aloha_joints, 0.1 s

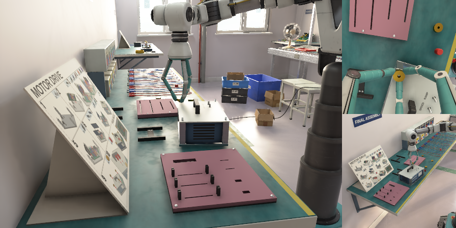R joints 74 38 -79 83 -103 89 74, 571 -145 98, 0 0 -100, -87 49 0, 19, tips 0 -15 198, 14 7 198, -14 9 199. Torso joints 420. Base. Camera 876 765 361, -27 -91 -32, -96 29 -1
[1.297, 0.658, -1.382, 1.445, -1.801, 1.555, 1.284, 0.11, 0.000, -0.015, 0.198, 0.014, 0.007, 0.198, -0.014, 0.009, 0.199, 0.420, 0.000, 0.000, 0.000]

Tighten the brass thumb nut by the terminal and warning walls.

[1.282, 0.653, -1.360, 1.442, -1.813, 1.567, 1.922, 0.02, 0.000, 0.000, 0.192, -0.010, -0.002, 0.189, 0.008, -0.007, 0.189, 0.422, 0.000, 0.000, 0.000]
